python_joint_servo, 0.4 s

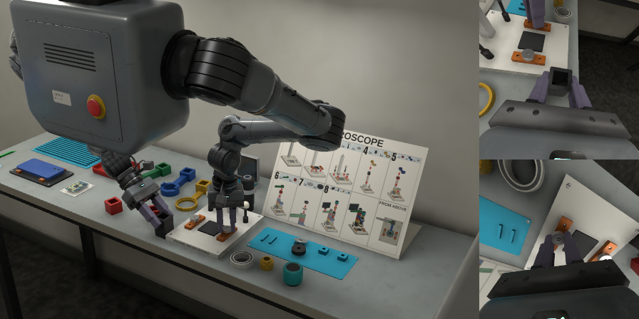R joints 55 19 -98 95 -72 -34 126, 323 -47 38, 0 0 -100, -61 79 0, 23. L joints 54 56 -121 106 -4 11 -151, 250 122 44, -3 -78 -62, -100 4 0, 40. Torso joints 512. Base. Camera -789 -844 914, 74 50 -44, 55 -83 -2
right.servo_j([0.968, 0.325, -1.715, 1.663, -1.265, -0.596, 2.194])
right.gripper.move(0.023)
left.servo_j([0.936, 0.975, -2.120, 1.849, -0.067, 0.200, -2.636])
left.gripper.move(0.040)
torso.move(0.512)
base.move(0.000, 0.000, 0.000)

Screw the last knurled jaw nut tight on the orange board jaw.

right.servo_j([0.968, 0.326, -1.716, 1.663, -1.264, -0.596, 2.328])
right.gripper.move(0.034)
left.servo_j([0.935, 0.974, -2.120, 1.848, -0.067, 0.201, -2.635])
left.gripper.move(0.029)
